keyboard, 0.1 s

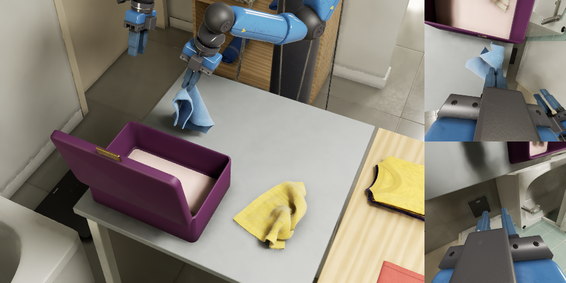R -231 1013 1298, -19 93 -33, -46 -38 -80, 28. L -67 983 1109, -37 93 -5, -84 -31 44, 6. Base. Camera 1225, 0 74 67, 100 0 0

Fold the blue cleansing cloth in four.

L> d1 f4 x1
